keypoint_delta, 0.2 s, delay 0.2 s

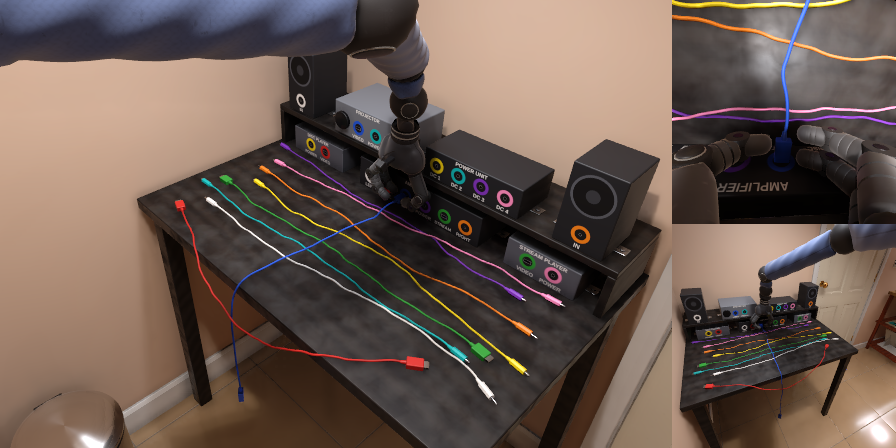R 150 740 1088, 0 99 12, -69 -9 72, 28, tips 0 -26 159, 15 24 160, -15 26 160. Base. Camera 775, 1 60 80, 100 -1 0

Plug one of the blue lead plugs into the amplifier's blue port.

R463464497496500503498501493t500500500i500501500m500500501 B500500500
